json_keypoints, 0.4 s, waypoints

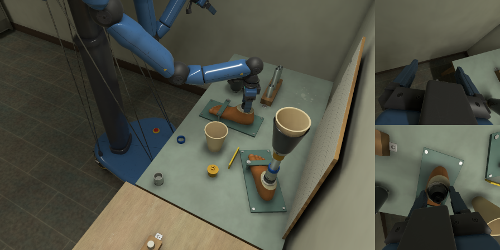R 622 -97 120, 0 0 -100, 12 -99 0, 56. L 372 506 288, 50 50 -71, 71 -71 0, 94. Base. Camera 491 -1100 1044, -10 67 -74, 99 15 0
{"right": {"points": [621.6, -97.5, 239.8, 617.5, -59.5, 119.9, 626.5, -134.9, 119.8]}, "left": {"points": [311.8, 446.3, 373.3, 412.0, 465.8, 288.3, 331.4, 546.4, 288.1]}, "base": [0.0, 0.0, 0.000]}

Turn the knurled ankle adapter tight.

{"right": {"points": [621.9, -97.8, 239.2, 591.2, -74.9, 119.3, 652.6, -119.5, 119.1]}, "left": {"points": [311.7, 446.2, 373.3, 412.0, 465.7, 288.4, 331.4, 546.3, 288.1]}, "base": [0.1, -0.1, 0.000]}
